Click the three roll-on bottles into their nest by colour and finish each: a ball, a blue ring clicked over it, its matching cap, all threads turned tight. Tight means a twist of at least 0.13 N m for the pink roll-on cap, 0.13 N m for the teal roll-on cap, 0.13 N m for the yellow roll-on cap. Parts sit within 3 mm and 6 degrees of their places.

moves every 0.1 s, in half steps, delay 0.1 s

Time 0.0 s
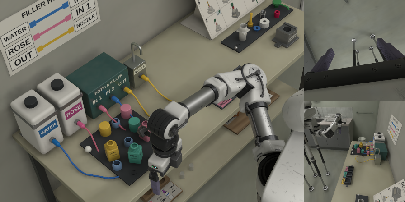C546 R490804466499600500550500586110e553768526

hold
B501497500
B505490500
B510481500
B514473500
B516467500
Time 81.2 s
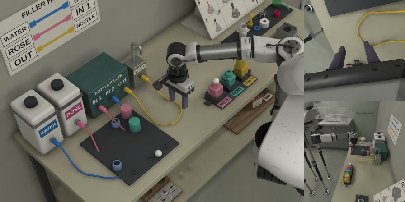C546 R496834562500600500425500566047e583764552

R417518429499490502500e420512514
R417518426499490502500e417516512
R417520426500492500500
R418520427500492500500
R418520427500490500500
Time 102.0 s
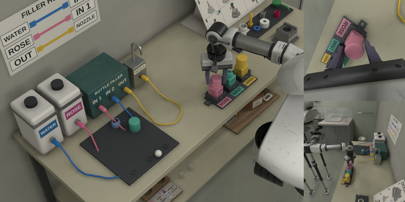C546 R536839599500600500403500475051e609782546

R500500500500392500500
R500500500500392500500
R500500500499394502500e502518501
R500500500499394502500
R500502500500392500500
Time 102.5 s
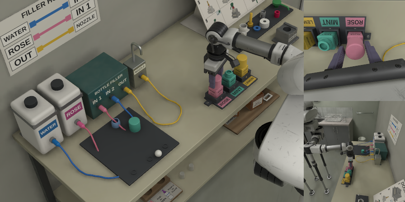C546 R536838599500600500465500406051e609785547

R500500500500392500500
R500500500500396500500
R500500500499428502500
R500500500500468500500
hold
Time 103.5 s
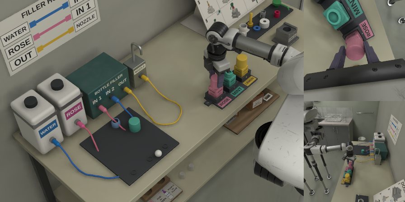C546 R536839598500600500545500411042e609786547

R499500502500538500500
R499500502500582500500
R498500503501608498500
R498500503501614498500
R498500503503614499500
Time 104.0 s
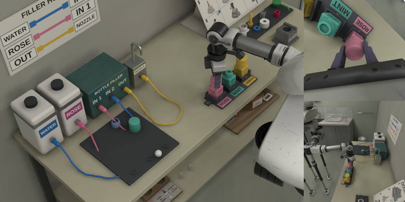C546 R536839598500600499488499401042e610784546

R498500503501616498500e501496498
R500500504501616498500
R498500506501616498500
R498500506501616498500
R498500506501616498500
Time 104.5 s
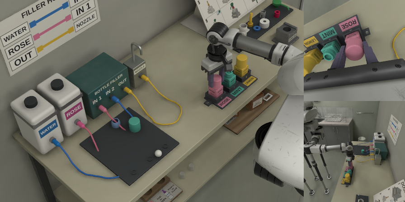C546 R536839598499600499409499459041e610782546

R498500506501616498500
R500500507501616498500e497492501
R501500506501616498500
R501500506499616497500
R501500506499616497500
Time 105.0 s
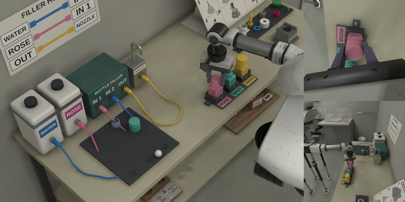C546 R536839598499600500418499557041e610780546

R503500507499616497500
R503500507499616497500e494490501
R504500505499614497500
R502500504498596499500
R502500504498572499500
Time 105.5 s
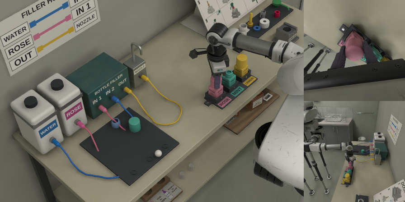C546 R536839598499600501505500600041e609777545

R504500505499542497500
R508500503499520497500
hold
hold
R500500500500500500500
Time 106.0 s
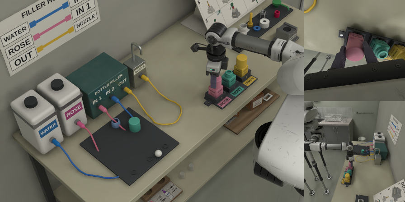C546 R535839598500600500528500596041e609776546

hold
hold
hold
R500500500500500500500
hold
hold
hold
R500500500500500500514
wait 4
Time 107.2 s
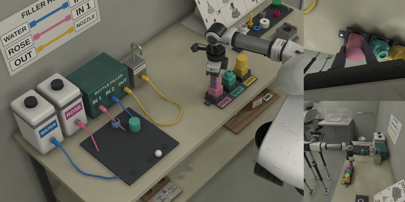C546 R535839598500600500528500596048e608776546

hold
hold
hold
R503472499498502499500
R504444498498498499483
R494432487500484500500
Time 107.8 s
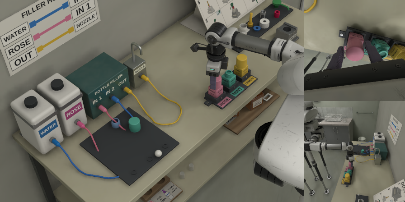C546 R535835598500600500529500596055e608773545

R479440473500472500500
R462470452500464500500
R446502435500462500500
R442518428500462500500
R442520428500460500500
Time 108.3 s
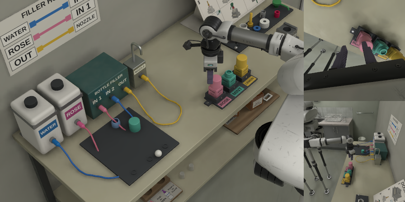C546 R527827587500600500501500600038e606770546

R442522428498460499500
R442522428498462499500e472518518
R442522428500462500500e469520519
R442522428499460502500e466510516
R442522428499460502500e459506517
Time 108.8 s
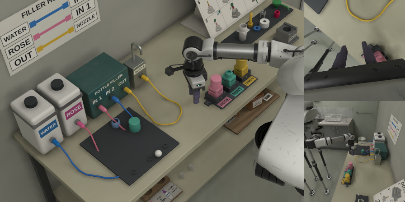C546 R511833568500600500465500594038e598773550

R442522428500462500500e452514520
R442524428500462500500e448514519
R442524428500462500500e442512518
R443524429498462499500
R442524428498462499500
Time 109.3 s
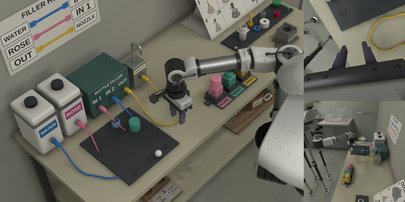C546 R496839549500600500435500576038e584776555

R439528424499466502500
R438532423499472502500
R449532435500484500500
R463528453
R480516476
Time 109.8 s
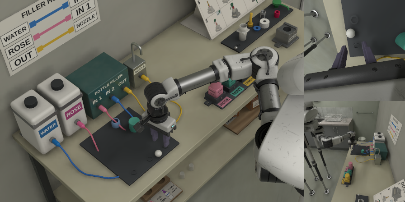C546 R481846530501600500419501558038e566779557

hold
hold
hold
hold
hold
R503514495
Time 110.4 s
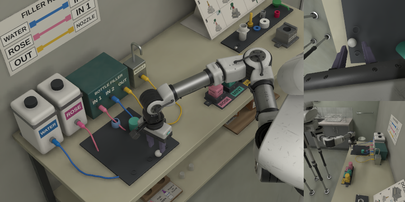C546 R480848529500600500419500559038e565779557

R506530490
R503536492
R502532497
R500518500
hold
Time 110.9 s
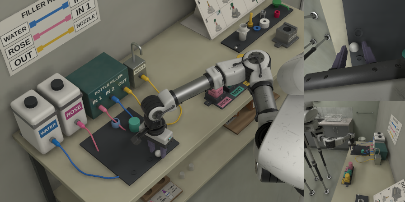C546 R481855527500600500419501558038e564782557

hold
R500500500500498500481
hold
hold
hold
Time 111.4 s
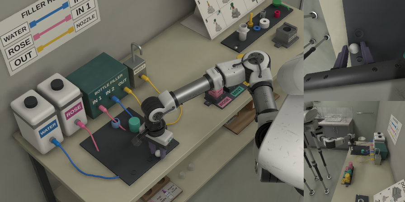C546 R481855527500600500418501558024e564782557

R500500500500500500492
hold
hold
R500500500500500500504
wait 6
R502472504
R510446511e520480498
R533440537500492500500
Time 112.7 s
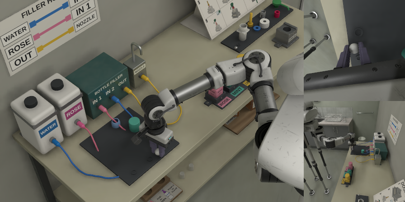C546 R481849528500600500418500558023e566780557

R556450566500480500500
R566460582500458500500
R569464586500440500500
R570468587500430500500
R570470587498426499500
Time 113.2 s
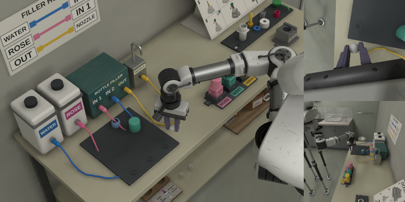C546 R498839548500600500402500521023e588777554

R570472587498424499500
R570474587500422500500
R570474587500422500500
R570474587500424500500
R570476587500424500500
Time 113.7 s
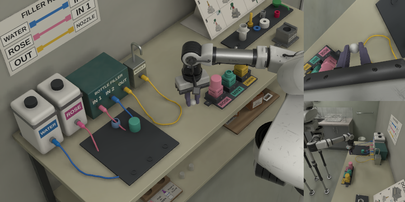C546 R516831571500600499411500454023e603779549

R570478587502422501500
R570480587502422501500
R570484587500424500500
R572488588500424500500
R571494590500426500500
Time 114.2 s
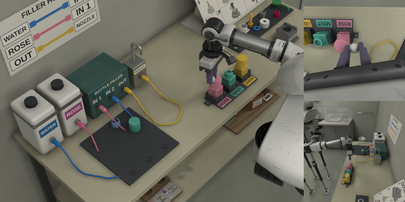C546 R535827594500600499461499408023e610781546

R570506587502438501500
R565522581502454501500
R548536559501474498500
R528544534501488498500
R510530514
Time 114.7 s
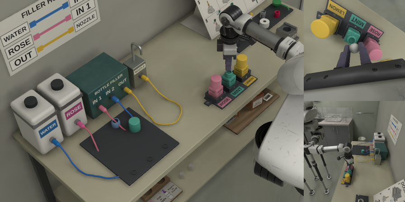C546 R550833612500600499496499400023e610785546

R502512504
hold
hold
R498508499
R498514499
R498518499
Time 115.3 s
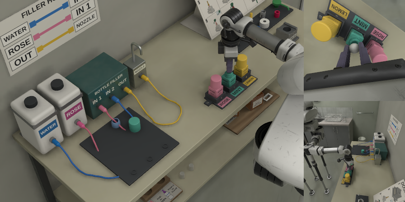C546 R550835612500600500496500400023e610786546

R500518500
hold
hold
R500502500
hold
R500502500500500500515
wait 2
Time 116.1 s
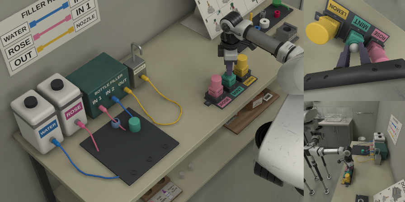C546 R550838612500600500496500400023e610787546

hold
hold
hold
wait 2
R498474499500498500509
R490448496500492500500e491482504
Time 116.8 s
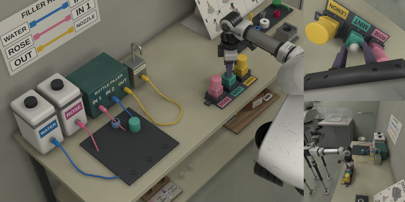C546 R550838612500600500496500400038e610786546

R460440484500478500500
R429454470500462500500
R407472460500448500500
R402490457500440500500
R399500458500436500500
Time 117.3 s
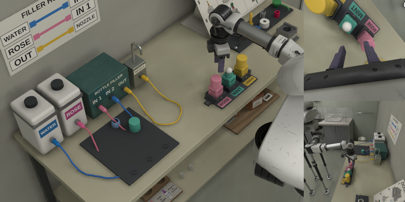C546 R534826606500600500527500404047e602782550

R397506457499434502500
R397510457499434502500
R400512456500434500500
R402514457500434500500
R401516459500436500500
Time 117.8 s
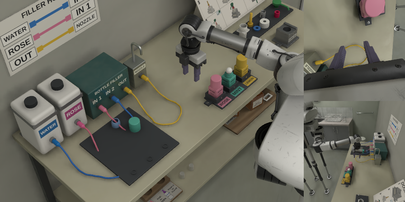C546 R508828594500600500577500436047e585783555

R401518459500436500500
R399518458500434500500
R399518458499434502500
R401518459499436502500
R402520457499436502500
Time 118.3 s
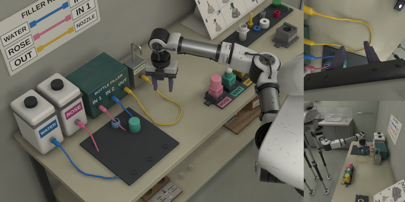C546 R481833583500600500600500491047e564785558

R402520457502436501500
R402520457502436501500
R402520457500440500500
R402524457499452502500
R405524459499468502500
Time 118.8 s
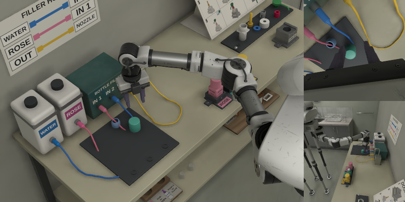C546 R455838572501600500589500546047e541788554

R423524468502484501500
R446520478502494501500
R474512488
R490504496
hold
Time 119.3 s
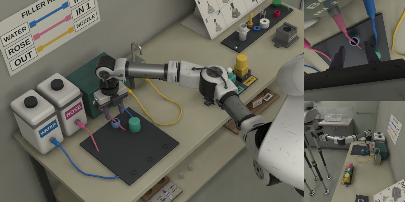C546 R440843566500600500583500555047e529789550

hold
hold
R502500501
hold
R503500502
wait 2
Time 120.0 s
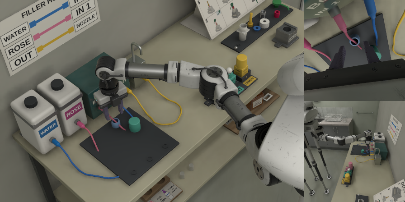C546 R441843566500600500583500555047e529789550

hold
R498516499
R497534501
R499548502
R499548502
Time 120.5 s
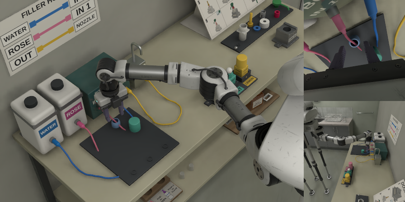C546 R441848566500600500583500555047e529792550

R500540500
R500530500
R500516500
hold
hold
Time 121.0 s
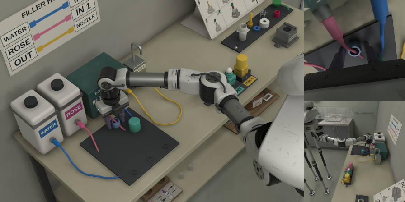C546 R441856566500600500583500555047e529795550

R500500500500500500481
hold
hold
hold
hold
hold
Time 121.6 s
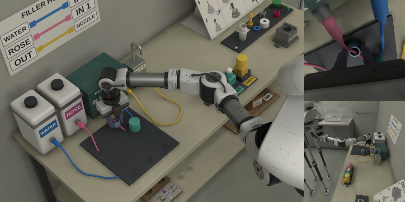C546 R440856566500600500583500555031e529795550

R500500500500500500494
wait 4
R498500499
hold
hold
hold
R503476502
R512454510
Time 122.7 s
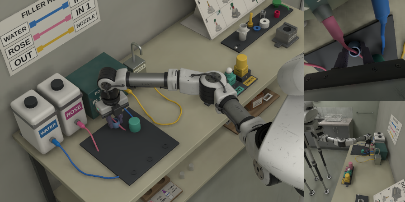C546 R440856566500600500583500555031e529795550

R539450532
R568462553500502500500
R588470560498504499500
R591470555498506499500
R594472550500508500500e584492520
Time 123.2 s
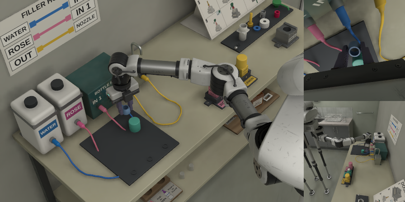C546 R455845577500600500585500553031e545789555

R596474546501508498500e587496515
R600476544499508497500
R599474541498508499500
R600474540500510500500
R600474537500510500500
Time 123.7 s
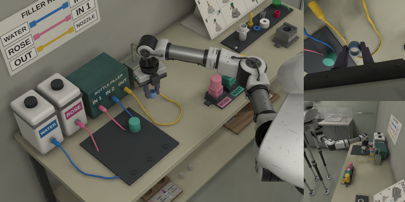C546 R481838588500600500588500547031e568787558

R600476537500508500500
R601476538498508499500
R602476536498508499500
R604476535500508500500
R602478533500508500500
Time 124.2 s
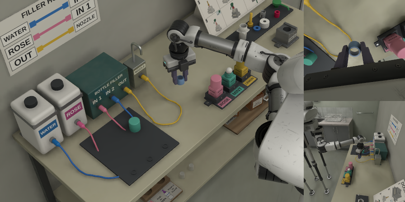C546 R508831598500600500592500540031e588785555

R602482533501510498500
R602484536501510498500
R602488536500508500500
R604494535498506499500
R599502534500504500500
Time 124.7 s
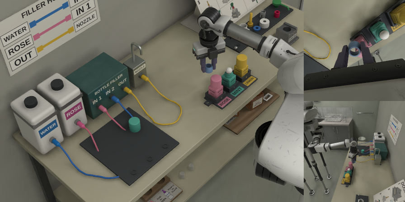C546 R535827607500600500595500533031e604783549

R577514527
R550526518
R524520508
hold
hold
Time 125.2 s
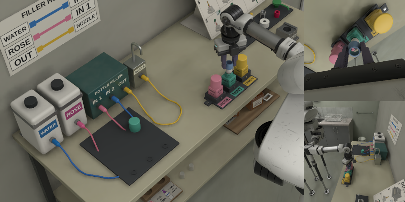C546 R550831612500600500595500531031e610785546

R502502501
R504508505
R504518505
R501528503
R500538500
R500540500
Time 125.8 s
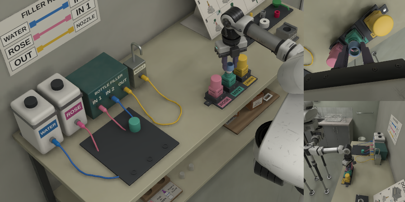C546 R550835613500600500595500531031e610788546

R500526500
R500516500
R502522501499502497500
R502522501e501518503
R502532501
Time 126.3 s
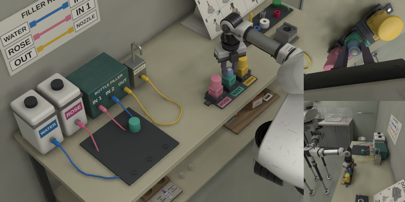C546 R550839613500600501595500531032e610790547

R502540501
hold
R504542500498500499504
hold
hold
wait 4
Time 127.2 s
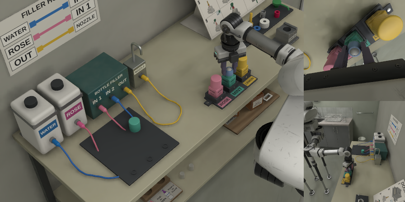C546 R550839613500600501595500531032e610791547

R504522500
R503506499498500499515
R503502499
hold
hold
hold
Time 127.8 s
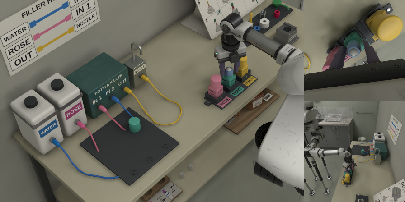C546 R550840613500600500595500531047e610790546

hold
R500470500500500500508
R498442499
R482426491
R462432481
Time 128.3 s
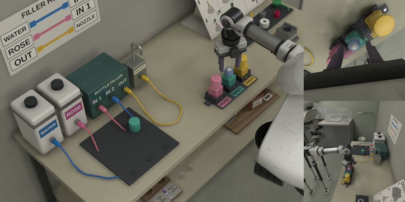C546 R549830612500600500595500531055e609785547

R433458465
R412490452e472480511
R402510445e466476512
R402516445
R402518445
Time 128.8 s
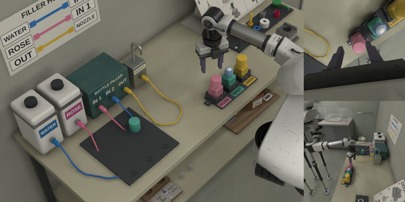C546 R527826600501600500595499531055e601779550

R400520444
R402520445
R403522444
R402522445
R402522445
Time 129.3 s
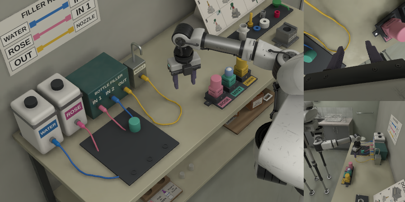C546 R501832585500600500595500531055e585781555

R402522445
R402522445500500500500
R404522446
R404524446
R404526446
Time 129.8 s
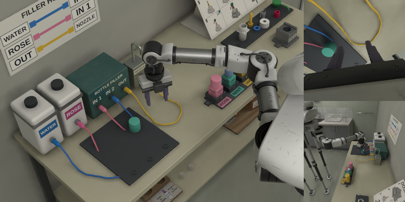C546 R476838571501600500595500531055e564782557

R408528447
R425528458
R446526469
R472514485
hold
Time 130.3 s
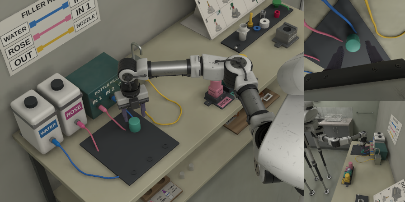C546 R458844561501600500595500531055e548785556

hold
hold
R501522498
R504542498
R503550499
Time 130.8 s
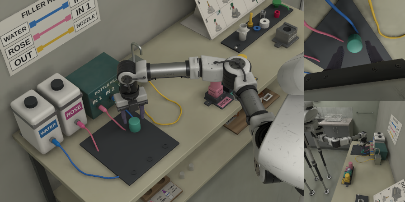C546 R459848561500600500595500531055e548787556

R500540500
R500522500
hold
hold
R500500500500500500479
hold
